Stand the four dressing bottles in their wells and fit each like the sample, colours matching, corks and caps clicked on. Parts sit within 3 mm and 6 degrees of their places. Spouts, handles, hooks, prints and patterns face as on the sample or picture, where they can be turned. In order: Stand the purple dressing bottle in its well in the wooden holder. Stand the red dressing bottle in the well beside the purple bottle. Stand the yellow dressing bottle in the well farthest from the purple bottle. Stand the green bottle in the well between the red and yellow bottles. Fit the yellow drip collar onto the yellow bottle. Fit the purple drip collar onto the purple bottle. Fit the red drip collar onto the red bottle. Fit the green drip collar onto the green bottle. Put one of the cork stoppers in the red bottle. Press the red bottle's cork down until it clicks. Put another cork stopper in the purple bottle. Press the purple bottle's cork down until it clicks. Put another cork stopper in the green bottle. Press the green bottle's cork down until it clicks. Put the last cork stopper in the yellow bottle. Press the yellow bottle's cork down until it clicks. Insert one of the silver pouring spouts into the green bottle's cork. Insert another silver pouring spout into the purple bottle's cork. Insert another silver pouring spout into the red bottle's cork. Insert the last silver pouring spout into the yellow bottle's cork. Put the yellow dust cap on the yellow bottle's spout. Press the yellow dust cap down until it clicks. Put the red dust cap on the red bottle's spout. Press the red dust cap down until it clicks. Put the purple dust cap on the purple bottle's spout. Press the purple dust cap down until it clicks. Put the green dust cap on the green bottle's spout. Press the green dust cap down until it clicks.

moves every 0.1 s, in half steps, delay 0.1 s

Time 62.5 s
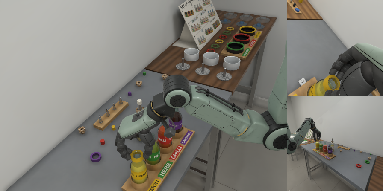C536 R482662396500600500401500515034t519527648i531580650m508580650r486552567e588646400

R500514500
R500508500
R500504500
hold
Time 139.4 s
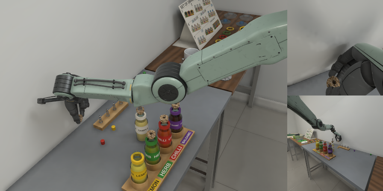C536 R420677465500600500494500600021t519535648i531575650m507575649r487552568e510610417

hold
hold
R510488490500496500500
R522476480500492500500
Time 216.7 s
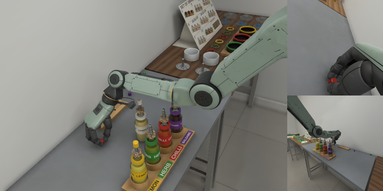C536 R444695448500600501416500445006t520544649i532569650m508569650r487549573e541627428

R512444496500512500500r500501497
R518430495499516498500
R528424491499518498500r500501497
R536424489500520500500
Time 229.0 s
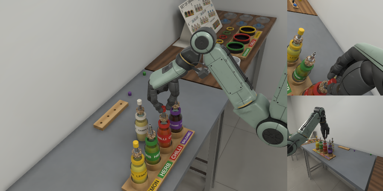C536 R506646435500600500400500503006t519543649i531568650m508567649r487550568e589646403

hold
hold
Rt502512496m500495498
R502502499t501506498i499496498m500498499
Rt500499500i500501500m500501500
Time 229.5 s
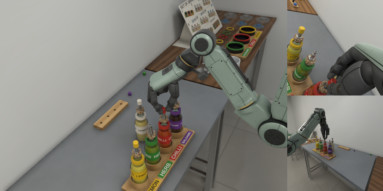C536 R506648435500600500400500503006t519543649i531568650m508567649r486552567e590646402

R500502500
Ri500501500m500501500
Rt500499500i500501500m500501500
Ri500502500m500502500
Ri500501500
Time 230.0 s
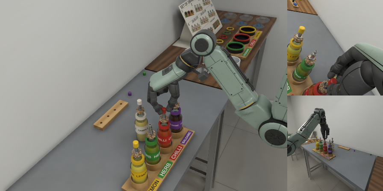C536 R506648435500600500400500503010t519540649i532571651m507569649r486552567e590646402

R502486499t500496500i500504500m500505500r500500501
R500466500t501493500i499507500m500508500r500498505
R496456512500502500500t501491500i499510500m500510501r500499506
R493458529500504500500t500490500i499511500m501511501r500499506
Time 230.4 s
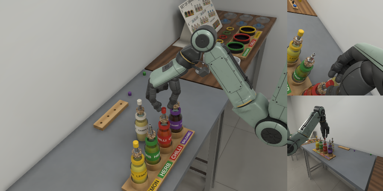C536 R506643435500600500400500503021t519535649i531576650m508575649r486551570e588646404

R486476556500508500500t500492500i500508499m501509500r501499506
R478500584500512500500r501499505
R473522597500514500500i500502500r500498504
R471532598502514499500r500499503
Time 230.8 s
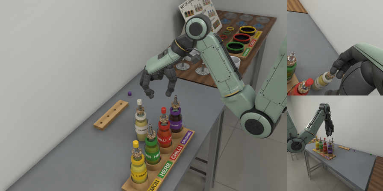C536 R502641452500600499401500512040t519526649i531586650m508586650r487549578e578644414

R471540595502516499500
R470544594503518500500
R469548595503520500500
R468550593501522502500
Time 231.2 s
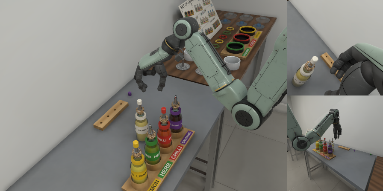C536 R496649471501600499403501523041t519526649i531586650m508586650r487548580e575642419

R466550592503522500500
R465552590504520502500
R466554587504522502500
R466554587503522500500
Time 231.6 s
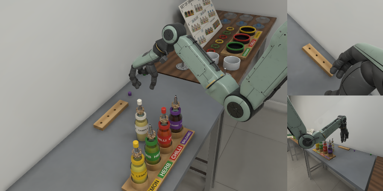C536 R487662493501600499408501540041t519526649i531586650m508586650r487548580e569639428

R464554588503522500500
R463556587504522502500
R461556583504520502500
R461554581503518500500
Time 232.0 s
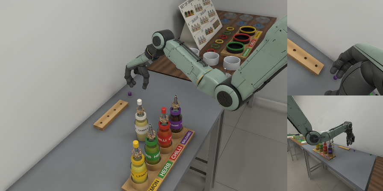C536 R480672510501600499415501552041t519526649i531586650m508586650r487548580e564635435

R464552574503516500500
R467550564504514502500
R471544557504512502500
R476536543504508502500
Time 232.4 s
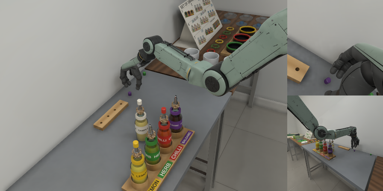C536 R473683526501600499421501562041t519526649i531586650m508586650r487548580e556627445

R483528529503506500500
R492516513
hold
hold
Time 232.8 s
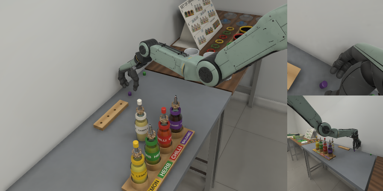C536 R470688532501600499424501565041t519526649i531586650m508586650r487548580e551622451

R502500499501500502500
R500500500
R499504498t500503500i500497500m500498500
R497512495t500506500i500494500m500495500
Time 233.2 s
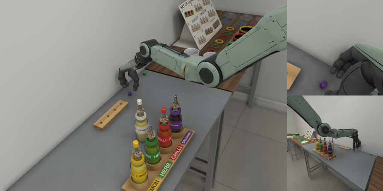C536 R470688531500600500424500565040t519526649i531586650m508586650r487548580e551622450

R494520492i500494500
R494524492t500505500i500494500m500495500
R495526493t500504500i500494500m500495500
R498522497t500504500i500494500m500495500
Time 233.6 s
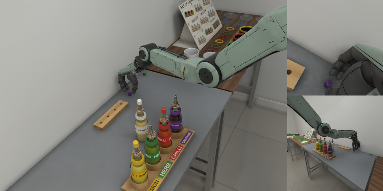C536 R469694530500600500424500565026t520533649i531578650m508579650r487548580e550622450

R500516500t500504500i500494500m500495500
R500510500t500504500i500494500m500495500
R500504500t500505500i500494500m500495500
Rt500505500i500494500m500495500
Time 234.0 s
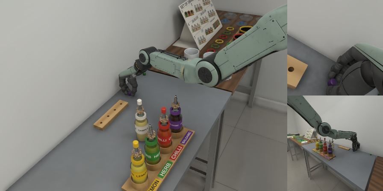C536 R469696530500600500424500565016t520537649i531571650m508574650r487548580e550621450

R500502500t500505500i500493500m500495500
Rt500500499i500498499m500495500
Rm500495500
Rt500505499i499495499m500499500
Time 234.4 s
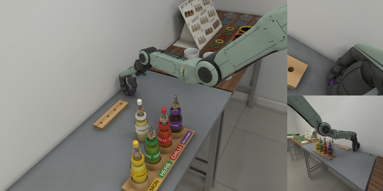C536 R469696530500600500424500565010t519538649i531567650m509567650r487548580e550621450

Rt501511498i499493499m499499499r500500498
Rt501513497i499492498m499499498r500500496
Rm500497498
Rm500496498r500500496
